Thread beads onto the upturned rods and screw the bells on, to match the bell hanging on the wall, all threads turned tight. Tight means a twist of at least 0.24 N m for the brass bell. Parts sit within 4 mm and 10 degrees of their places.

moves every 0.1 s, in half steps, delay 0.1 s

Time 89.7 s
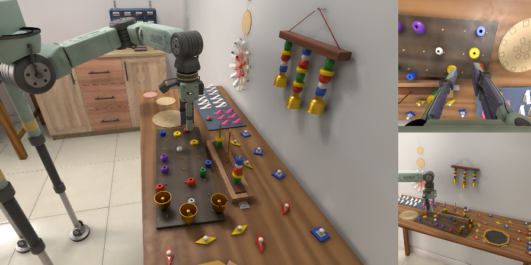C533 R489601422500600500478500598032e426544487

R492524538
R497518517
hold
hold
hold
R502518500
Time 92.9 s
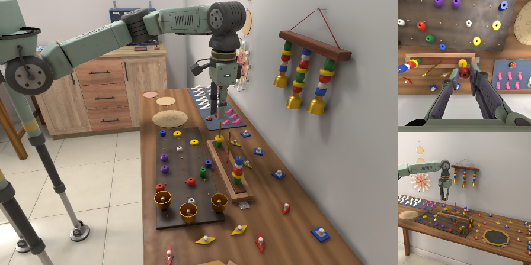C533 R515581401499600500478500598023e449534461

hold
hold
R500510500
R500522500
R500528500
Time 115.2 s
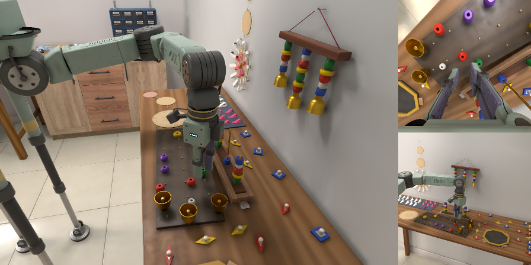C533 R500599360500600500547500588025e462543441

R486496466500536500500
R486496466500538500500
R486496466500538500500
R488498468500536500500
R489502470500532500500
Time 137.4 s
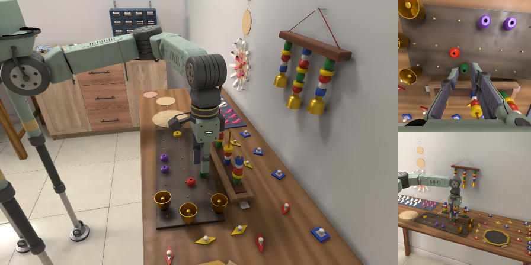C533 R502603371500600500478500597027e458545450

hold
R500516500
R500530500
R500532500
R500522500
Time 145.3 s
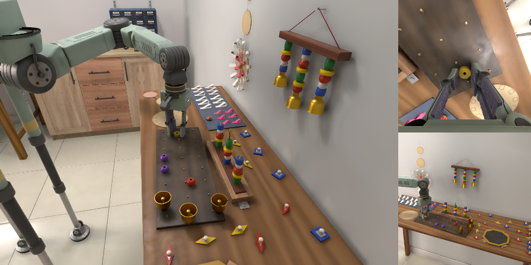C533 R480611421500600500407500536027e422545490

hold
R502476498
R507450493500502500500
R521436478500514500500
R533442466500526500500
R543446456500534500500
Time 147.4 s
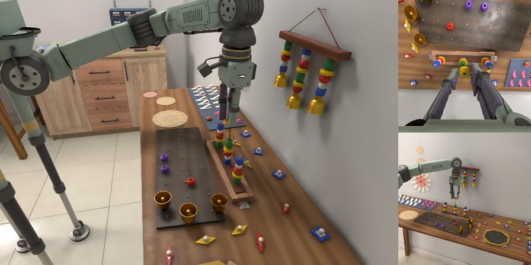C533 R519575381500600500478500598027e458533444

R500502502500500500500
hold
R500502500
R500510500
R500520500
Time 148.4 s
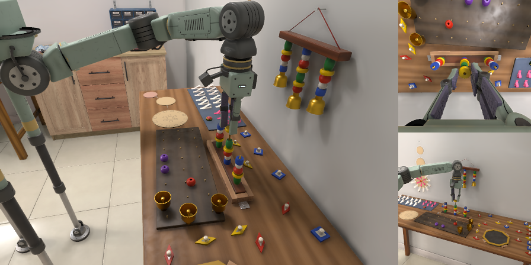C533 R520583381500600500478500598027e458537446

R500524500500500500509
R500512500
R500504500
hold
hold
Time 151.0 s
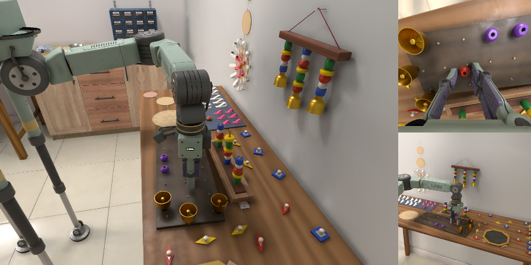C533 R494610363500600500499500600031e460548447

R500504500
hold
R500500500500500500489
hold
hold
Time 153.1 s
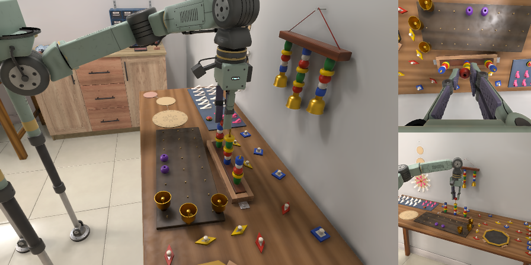C533 R519574381500600500479500598023e458532445

hold
hold
hold
R500510502
R500520502
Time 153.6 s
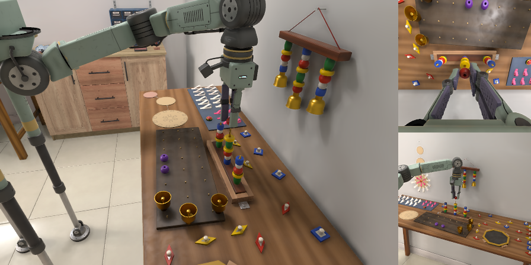C533 R519575382500600500478500598023e458533445

R500522500
R500518500
R500520500
R500526500
R500526500
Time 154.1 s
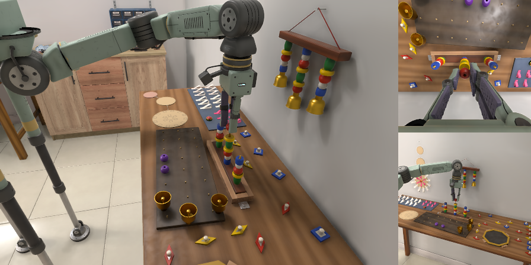C533 R520581382500600500478500598023e458536446

R500518500500500500520
R500510500
hold
hold
hold
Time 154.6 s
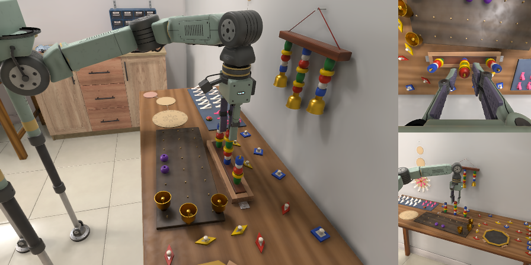C533 R520584382500600500478500598041e458537447

hold
hold
hold
R477494494
R453490486
R445496465
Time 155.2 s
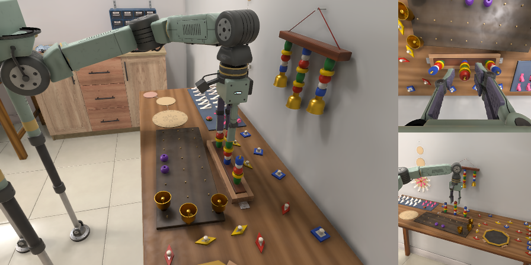C533 R513582379501600500478500598043e457536448

R449508442
R474522423
R497534413
R508542409
R510544407
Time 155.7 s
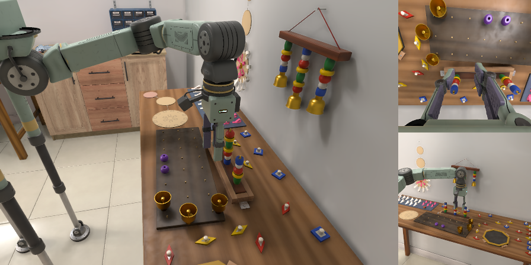C533 R509589360500600500478500598043e462538437

R508542409
R507540415
R507540438
R506534466
R502522487
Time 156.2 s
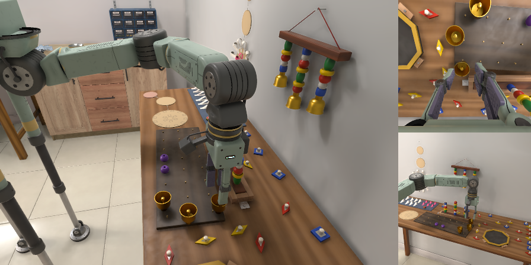C533 R511600342500600500478500598043e466543420

R499508496
hold
hold
R502514500
R502528500
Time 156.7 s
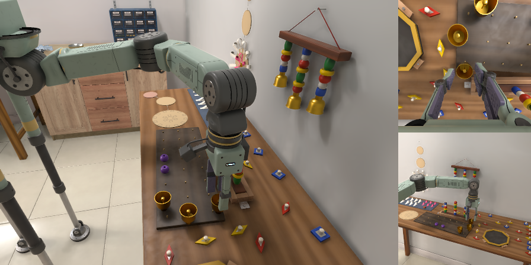C533 R511603341500600500478500598043e466545420

R500530500
R500520502
R500510502
R500504500
hold
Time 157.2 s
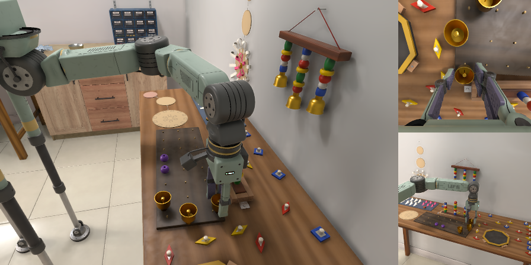C533 R511606342500600500478500598043e467547420

R500500500500500500485
R500500500
hold
hold
hold
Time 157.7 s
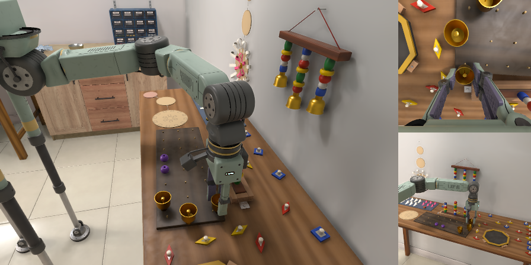C533 R511606342500600500478500598033e467547420

hold
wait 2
R500488500
R498474502500492500500
R497468505500454500500
R495470507500414500500
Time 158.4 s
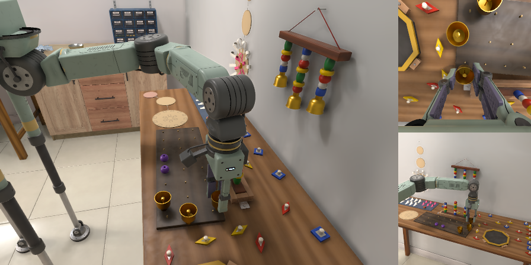C533 R511602342500600500457500590033e466545421

R492470510500394500500
R488472512500390500500
R487476517500388500500
R487478519500386500500
R485482519500390500500
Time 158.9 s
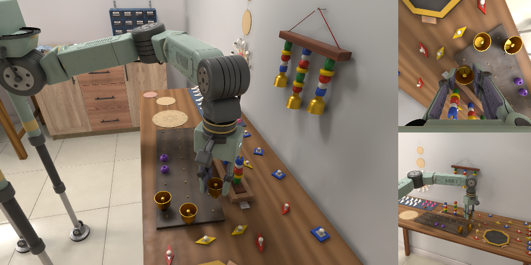C533 R508595345501600500402500522033e465538425

R483482521498390500500
R483484521498390500500e491482528
R483484521498388502500
R483484519500388502500
R483482521500388500500
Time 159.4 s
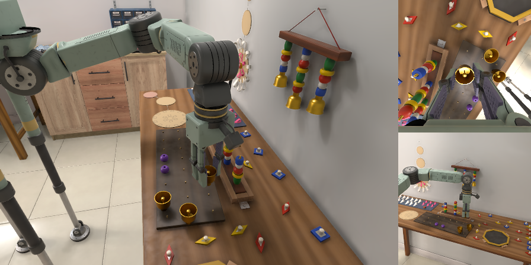C533 R503591351500600500437500422033e462532431

R487480520500390500500
R494480521500390500500e487474517
R501478520500388502500e494494513
R509478519500388502500e495496509
R517480513500390500500e498498502
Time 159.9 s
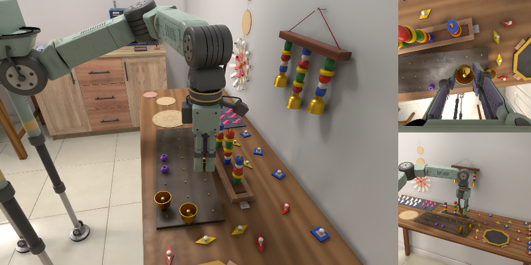C533 R503585357500600500533500406033e459527436

R522482510500392500500e501500496
R526482508500390500500e501494492
R527484505500388500500
R525484506500388500500e502496489
R525484506500388498500e503502491
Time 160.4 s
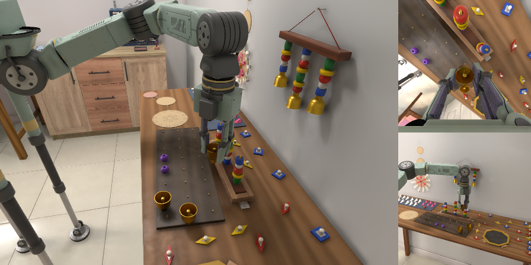C533 R510581359500600500598500478033e459525434

R525486506500390500500e500492488
R523484504500396500500e497482484
R514488502500436500500
R507498503500474498500
R500500502
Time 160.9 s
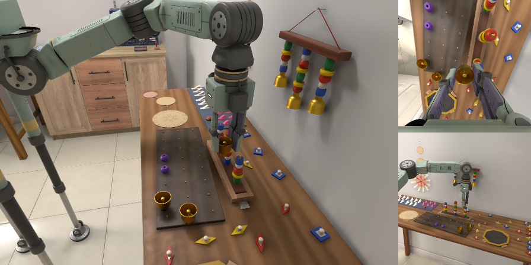C533 R514578359500600500593500537033e459523431

R498500500500500500500
R502500500
R521502504
R543504511
R549506512
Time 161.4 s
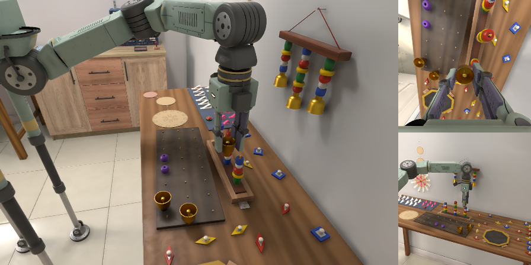C533 R520579361500600500593500537033e460524429

R542506509502500500500
R525504506
hold
R502500502
hold
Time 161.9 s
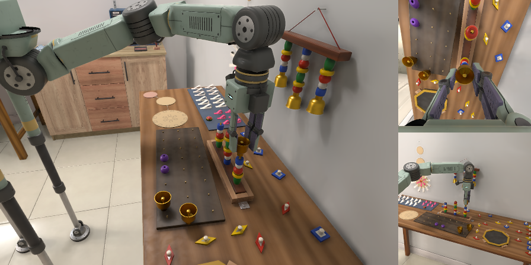C533 R524580362500600501593500537033e461526426

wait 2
R498500498
R498502498
R500504500
R500508500
R500508500
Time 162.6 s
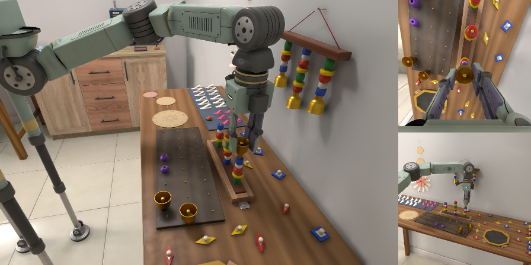C533 R524580362500600501593500537033e461527426

R500508500
R500506500
R500506500
R500506500
R500500500
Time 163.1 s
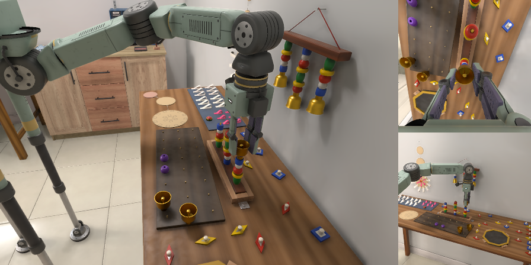C533 R524582362500600501593500537033e461527426

hold
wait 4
R500500500500550500490
R500502500500598502500
R500502500498620502500
R498502500498622500500
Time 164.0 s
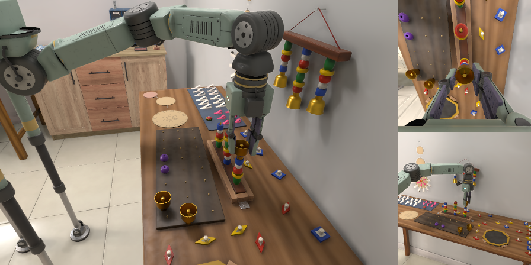C533 R524582362500600501600500493033e462529427

R498502500500622500500
R500502502500620502500
R500502502500620502500
R498502502500624500500
R498502502500622500500
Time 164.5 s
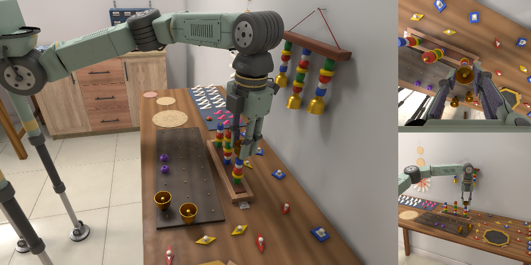C533 R524582362500600500538500408033e463532428

R500502502500622502500
R500502502500622502500
R500502502500622502500
R500502502500622500500
R500502502500620500500
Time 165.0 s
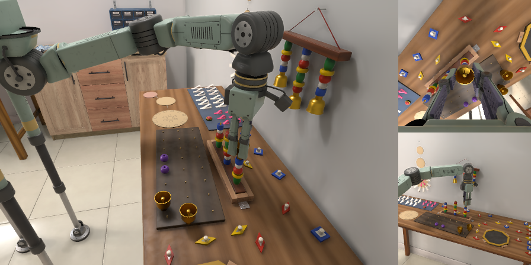C533 R524582362500600500434500425033e464535428

R500502502500620500500
R500502500500620500500
R500502500500622500500
R500502500500620502500
R500502500500624502500
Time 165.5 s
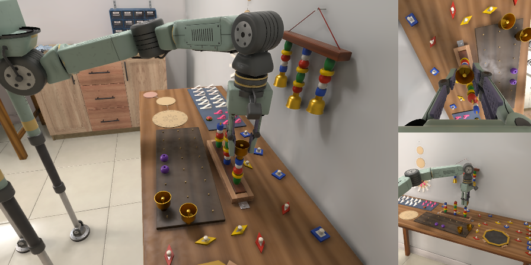C533 R524582362500600500407500536033e464537427

R500502500500620500500
R500502500500622500500
R500502500500622502500
R500502500500622502500
R500502500500620500500
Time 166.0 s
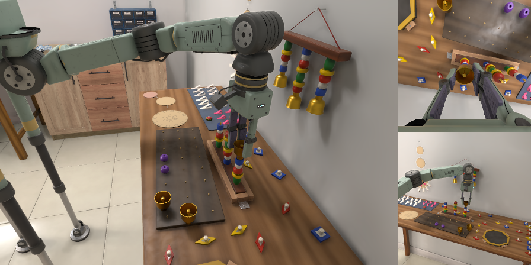C533 R524582362500600500479500598033e465539427

R500502500500622500500
R500502500500614500500
R500502500500570500500
R500502500500520500510
R500502500500456500509
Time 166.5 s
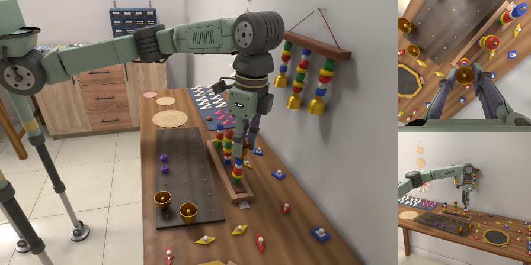C533 R524582362500600500561500579033e465540427

R500500500500406500500
R500498500500380500500
R500500500500378500500e500500500
R500500502500378500500
R500500500500378500500
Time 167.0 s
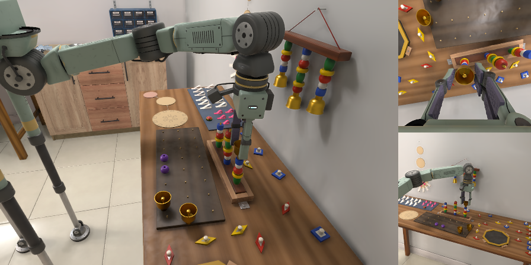C533 R524582362499600500465500594042e465539427

R500500500500378500500
R500500500500376500500
R498500502502376500500
R498500500502376500500
R500500500500376498500
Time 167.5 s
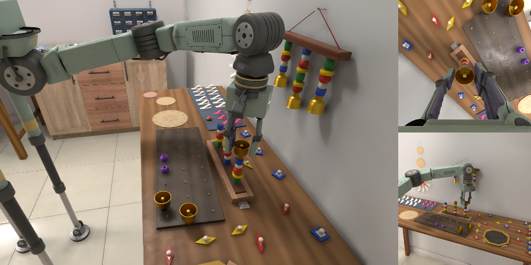C533 R524582362499600501402499521042e464537427

R500500500500376498500
R500500500500376500500
R500500500500376500500
R500500500500376500500e498498502
R498500500500376500500
